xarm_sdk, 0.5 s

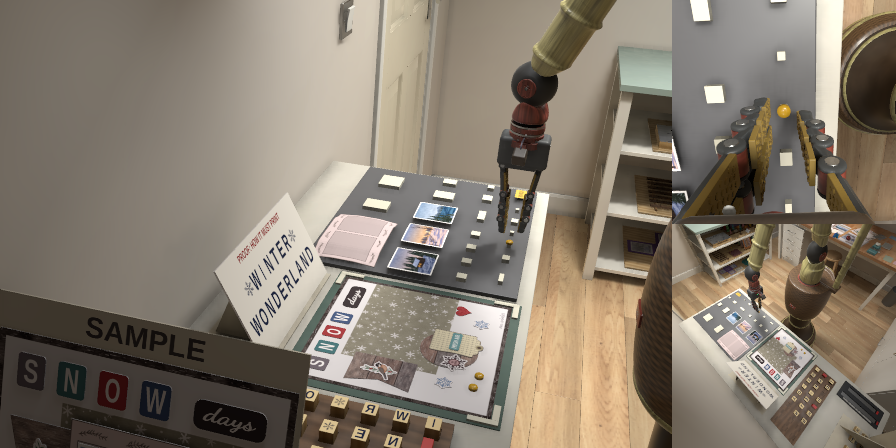R 447 -130 68, 0 0 -100, -100 1 0, 23. Base. Camera 415 1258 729, 24 -86 -45, -96 -29 4
arm.set_servo_cartesian([447.3, -130.3, 68.5, 179.8, -0.2, -90.7])
arm.set_gripper_position(147)
base.move(0.0, 0.0, 0.0)

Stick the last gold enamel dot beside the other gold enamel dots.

arm.set_servo_cartesian([447.0, -130.5, 52.7, 179.8, -0.2, -90.6])
base.move(0.0, -0.2, 0.0)
